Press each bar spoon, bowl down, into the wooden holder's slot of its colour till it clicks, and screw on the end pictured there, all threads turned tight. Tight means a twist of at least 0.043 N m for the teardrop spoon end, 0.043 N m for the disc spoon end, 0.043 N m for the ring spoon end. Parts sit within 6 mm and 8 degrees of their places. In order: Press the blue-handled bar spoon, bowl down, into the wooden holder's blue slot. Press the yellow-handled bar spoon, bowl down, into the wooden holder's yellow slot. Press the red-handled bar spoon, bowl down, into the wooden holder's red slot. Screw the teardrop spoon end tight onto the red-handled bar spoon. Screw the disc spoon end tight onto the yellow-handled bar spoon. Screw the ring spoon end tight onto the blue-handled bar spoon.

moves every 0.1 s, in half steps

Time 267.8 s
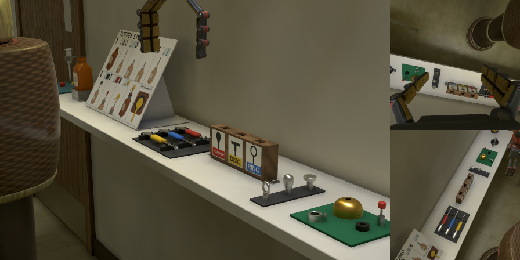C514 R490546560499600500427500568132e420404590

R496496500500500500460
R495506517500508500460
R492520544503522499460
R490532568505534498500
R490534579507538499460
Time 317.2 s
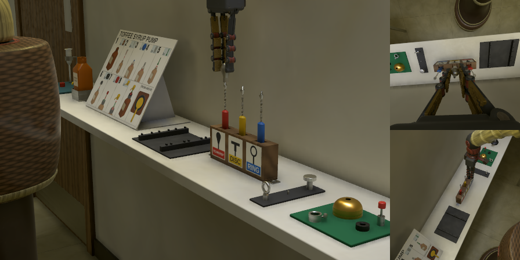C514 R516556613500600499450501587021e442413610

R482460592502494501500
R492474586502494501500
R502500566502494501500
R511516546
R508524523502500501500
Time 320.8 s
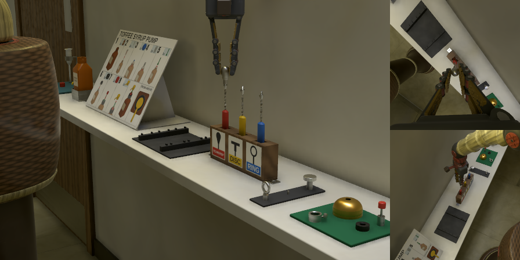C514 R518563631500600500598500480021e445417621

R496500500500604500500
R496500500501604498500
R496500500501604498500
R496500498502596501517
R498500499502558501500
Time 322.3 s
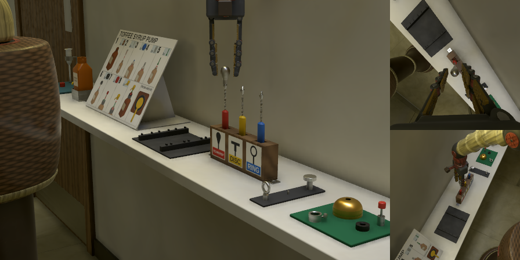C514 R518563631500600500600500505038e445418620

R496496500500388500500
R496496500500388500500
R496496500500388500500
R496496498500386500500
R498496499500386500500
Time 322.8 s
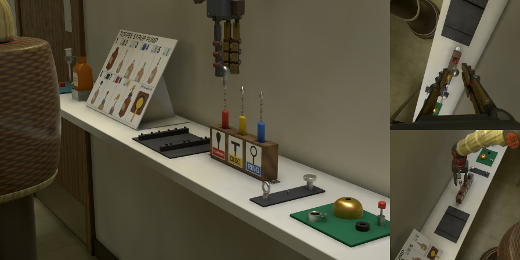C514 R517563631500600500549500587038e445417620

R498496499500386500500
R497496501500388500500
R496496500500388500500
R496496500501386498500
R496496498501386498500
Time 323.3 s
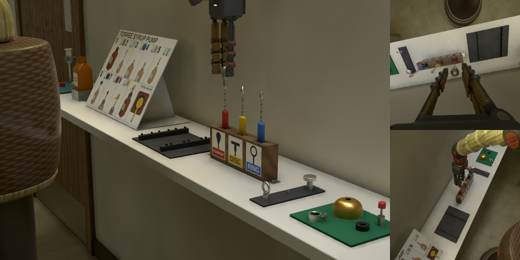C514 R517563632500600500451500587038e445418620

R498496499498388499500
R498496499498388499500
R497498501500386500500
R497496501500386500500
R496496500500388500500
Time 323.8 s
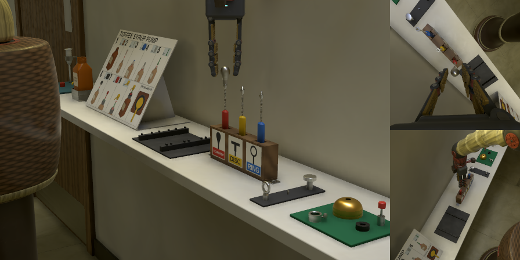C514 R517563631499600500400499503038e445418620

R496496500501388498500
R496496500501386498500
R498496499501386498500
R498496499498386499462
R496498498498388499500
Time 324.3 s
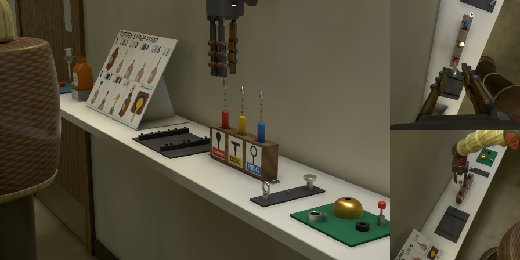C514 R517563631500600500445500416038e445418620

R496496500500394500500
R496496500500432500500
hold
hold
R497496501500500500500
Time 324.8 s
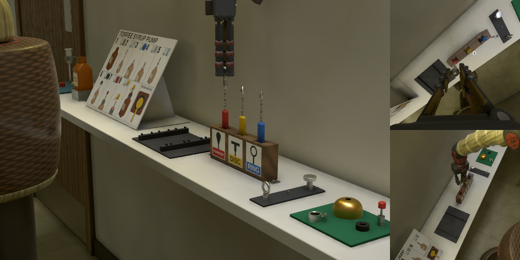C514 R517563631500600500492500400022e444418620

hold
hold
R498496499501546498500
R498496499501594498500
R496496498500614500500
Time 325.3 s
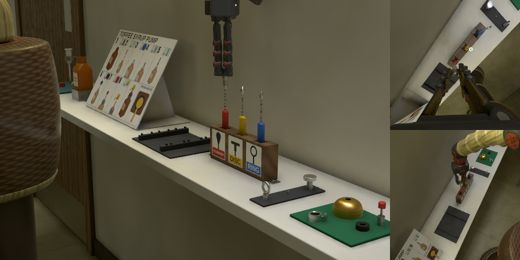C514 R517563631500600500461500408021e444418620

R497498501500616500500
R497498501500616500500
R496498498500616500500
R496498498503616499500
R496498500503616499500
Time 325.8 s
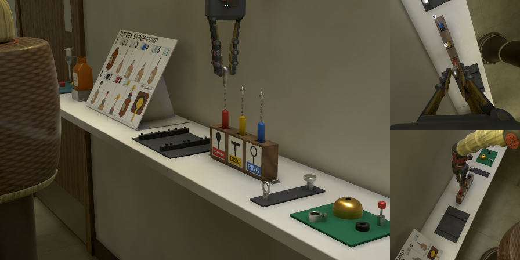C514 R517563631500600500401500487021e444418620

R496498500500616500500
R496498500500616500500
R496498500500616500500
R496498498500616500500
R496498500502616501500
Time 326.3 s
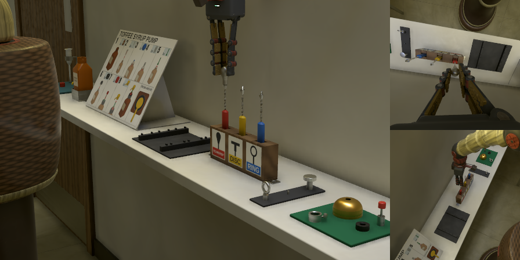C514 R518563631500600500439500579021e444418620

R496498500502616501500
R496498500500616500500
R496498500500616500500
R496498500502616501500
R496498500502616501500
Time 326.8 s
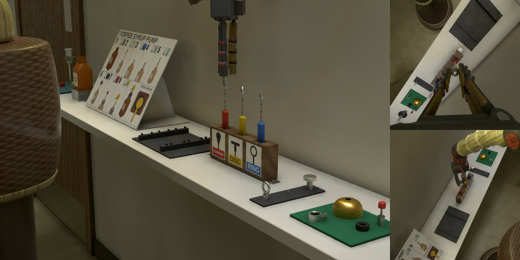C514 R518563631500600500538500593021e444418620

R496498500502616501500
R497498501500616500500
R497498501500616500500
R497498501501616498500
R497498501501616498500
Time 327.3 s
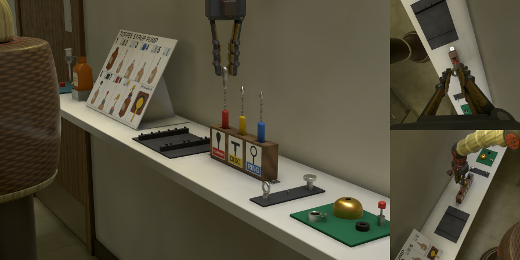C514 R517563631500600500599500514021e444418620

R497498501501616498500
R497496501500616500500
R497496501500616500500
R497496501501616498500
R497496501501608498517
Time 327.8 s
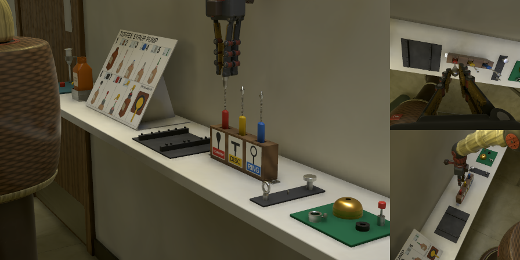C514 R517563631500600500561500421021e444418620

R498496499500566500500
R498496499500518500500
R498496499500488500500
R497496501501470498500
R496496500501438498500
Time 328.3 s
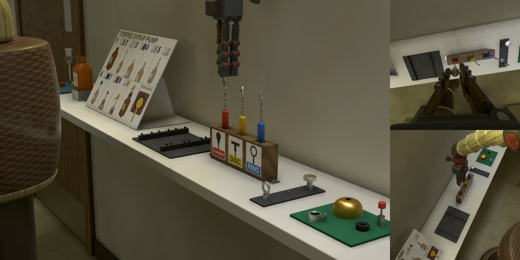C514 R518563632500600500546500411028e444418620

R496496498500406500500
R496496498500390500500
R498496499500388500500
R496496500500388500500
R496496500498386499500
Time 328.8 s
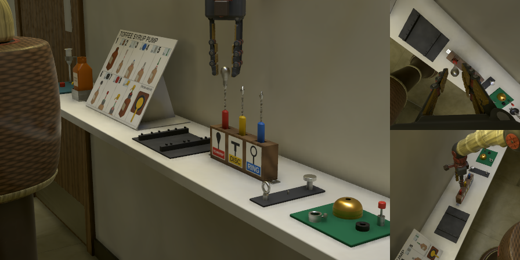C514 R518563631500600500599500484038e444418620

R496496500498386499500
R497496501500386500500
R498496499500388500500
R496498498500388500500
R496498498500386500500
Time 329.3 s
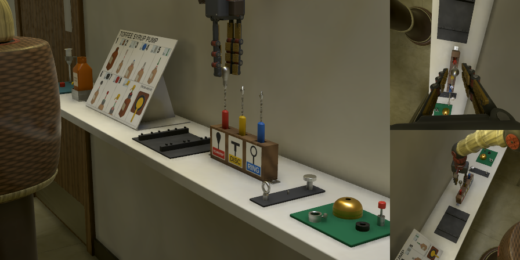C514 R517563631500600500565500576038e444418620

R496496500500386500500
R497496501500388500500
R497496501500388500500
R498496499500386500500
R496496498500386500500
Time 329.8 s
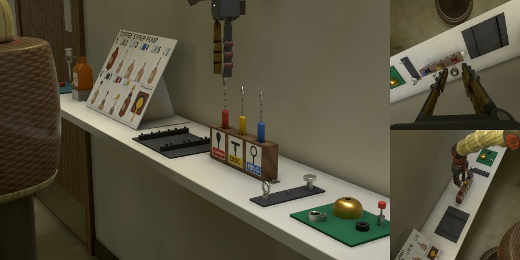C514 R518563632500600500469500595038e444418620

R496496498501388498500
R496496500501388498500
R496496500498386499500
R496496500498386499500
R498498499500386500500
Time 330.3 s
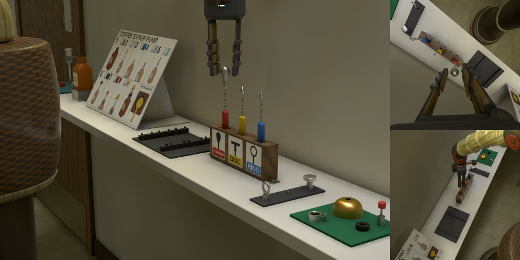C514 R517563632500600500403500524038e444418620

R498498499500388500500
R498496499500388500500
R496496500501386498500
R496496500501386498500
R496496500498388499462
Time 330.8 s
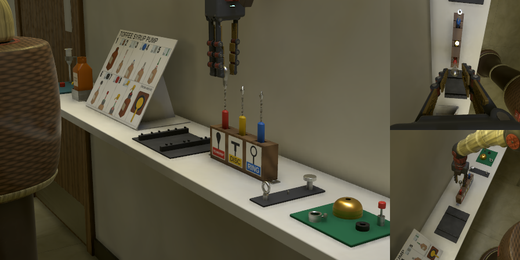C514 R517563631500600500429500429038e444418620

R498496499498388499500
R497496501500394500500
R497496501500432500500
R496496498500474500500
R496496498
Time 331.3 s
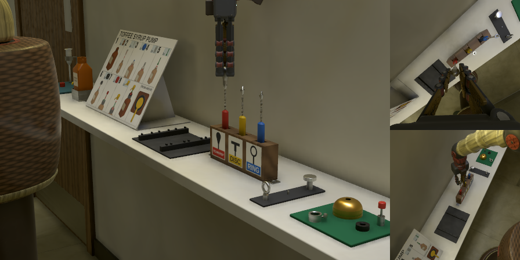C514 R518563631500600500492500400022e444418620

hold
hold
hold
R496496500500546500500
R496496500500592500500
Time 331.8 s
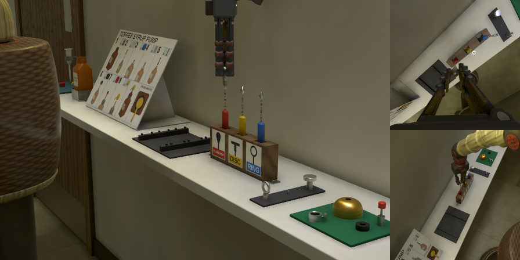C514 R517563631500600500481500402021e444418620

R496496500500614500500
R497498501500616500500
R496498500500616500500
R496498500500616500500
R496498500500616500500
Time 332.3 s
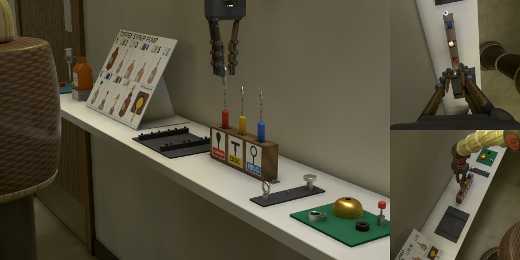C514 R517563631500600500406500467021e444418620

R496498500500616500500
R496498500500616500500
R496498500500616500500
R496498500500616500500
R497498501500616500500
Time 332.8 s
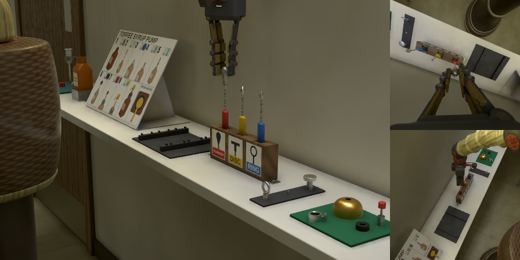C514 R517563631500600500424500565021e444419620

R497498501500616500500
R496498500501616498500
R496498500501616498500
R497498501502616501500
R497498501502616501500
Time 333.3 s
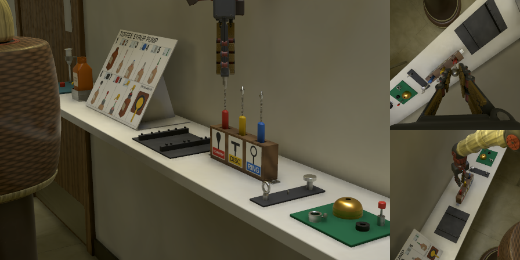C514 R517563631500600500518500598021e444419620

R497498501500616500500
R497498501500616500500
R497498501501616498500
R497498501501616498500
R497498501503616499500
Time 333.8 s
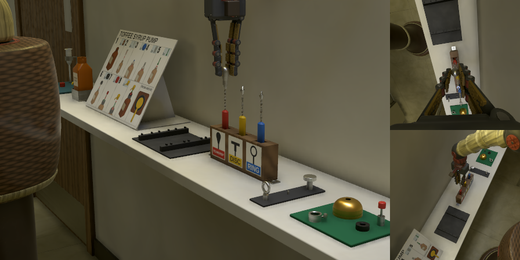C514 R517563631500600499594500534021e444419621

R498498499502616501500
R498498499500616500500
R497496501500616500500
R496496500500616500500
R496496498500616500500
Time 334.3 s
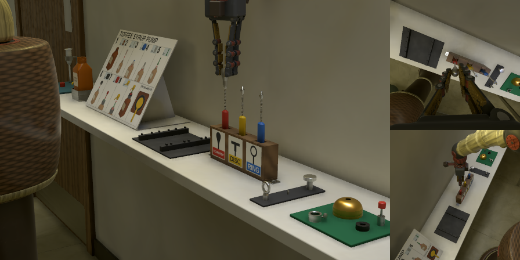C514 R517563632500600500576500435021e444419620

R498496499500608500517
R497496501500566500500
R497496501500518500500
R496496500500488500500
R496496498500470500500
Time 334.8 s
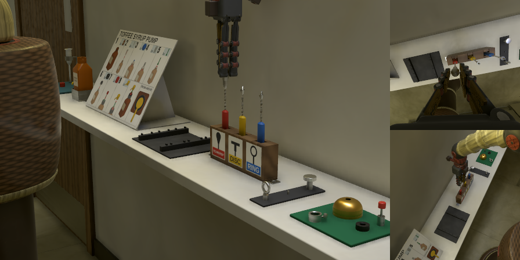C514 R517563632500600500540500408030e444419620

R498496499501438498500
R498496499501406498500
R496496500500390500500
R496496500500388500500
R498496499500386500500
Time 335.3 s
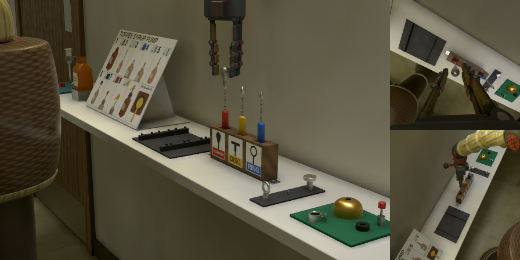C514 R517563632500600500593500464038e444419620

R498496499498386499500
R498496499498386499500
R496496500500388500500
R496496500500388500500
R496496498500388500500
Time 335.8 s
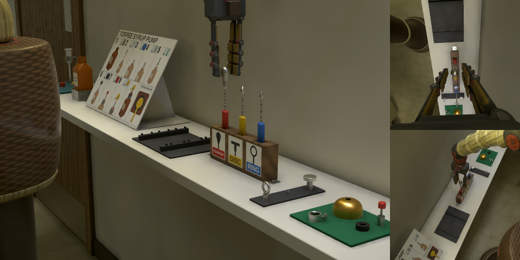C514 R517563632500600500579500561038e444419620

R498496499500386500500
R498496499500386500500
R497496501500386500500
R496496500500388500500
R496496500500388500500
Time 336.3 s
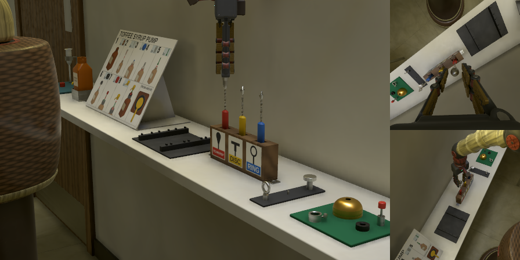C514 R518563632500600500489500599038e444419620

R496496498500386500500
R498496499501386498500
R498498499501388498500
R496498500498388499500
R496496500498386499500
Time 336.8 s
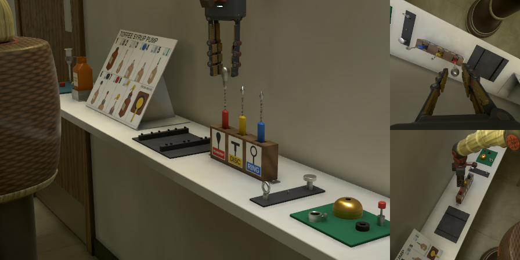C514 R517563631500600500410500543038e444419620

R497496501500386500500
R497496501500388500500
R496496498500388500500
R496496498501386498500
R496496500501386498500
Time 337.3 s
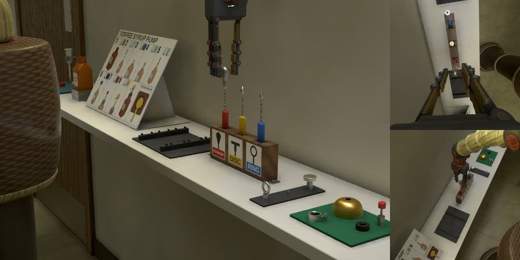C514 R518563631500600500416500445038e444419620

R496496500500386500462
R497496501498386499500
R498498499498394499500
R496498500500434500500
R496496500500474500500
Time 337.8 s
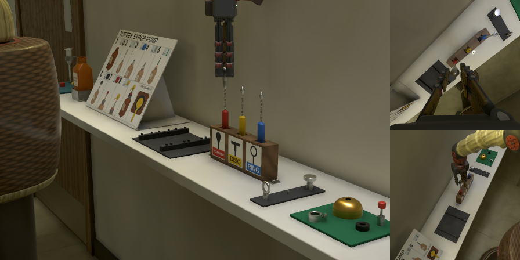C514 R517564632500600500490499400026e444419620

hold
hold
hold
hold
R498496499501544498500
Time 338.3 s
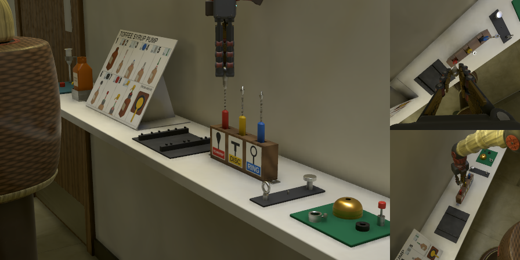C514 R517564632500600499493499400021e444419620

R498496499501586498500
R496496498500606500500
R496496500502608501500
R497496501500608500500
R496496500500608500500
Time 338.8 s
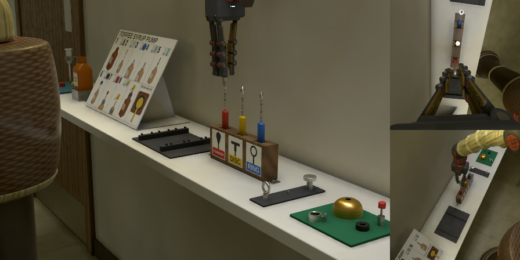C514 R517564632500600500418500442021e444419620

R496496498500608500500
R496498498501608498500
R496498500500608500500
R496498500500608500500
R496498500500608500500
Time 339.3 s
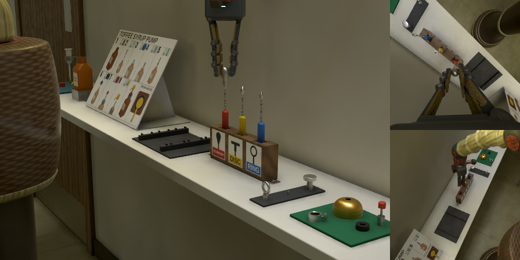C514 R517564631500600500406500535021e444419620

R496498500500608500500
R496498500500608500500
R496496500500608500500
R496496500500608500500
R496496500500606500500
